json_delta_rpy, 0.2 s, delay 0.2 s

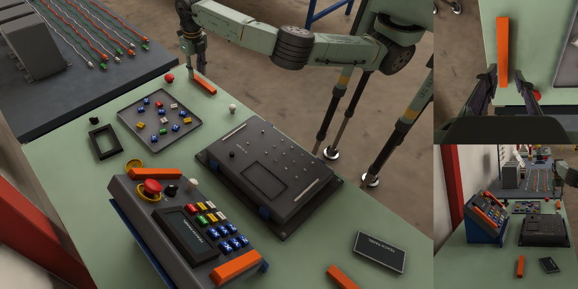R 599 -495 55, 0 -1 -100, 100 -4 0, 34. Base. Camera 1135 238 716, -41 -49 -77, -74 67 -3

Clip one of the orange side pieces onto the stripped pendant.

{"arm": {"position": {"x": -2.1, "y": 11.6, "z": 2.0}}}
